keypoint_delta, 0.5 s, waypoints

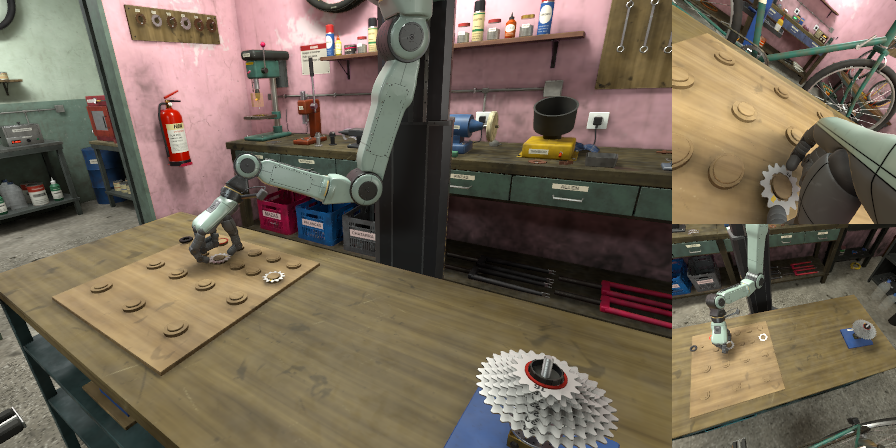R -343 434 887, -2 100 -1, -78 -2 -63, 31, tips 21 22 133, 21 90 135, 8 53 82, -13 49 73. Base. Camera 450, -2 37 93, 100 5 0

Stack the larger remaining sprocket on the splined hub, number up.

R501482498497500497504501503t500503499i500497499m500500500r500501500 B500500500
